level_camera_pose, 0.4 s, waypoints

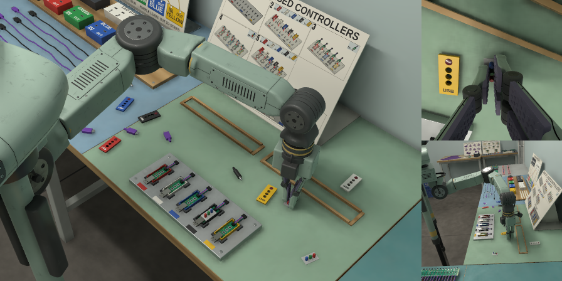R 173 985 851, 0 100 0, 90 0 -43, 5. Base. Camera 1006, 0 69 72, 100 0 0
R543746463500600500590500457005 B500500500

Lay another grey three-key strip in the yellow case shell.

R542739462500600500590500456000
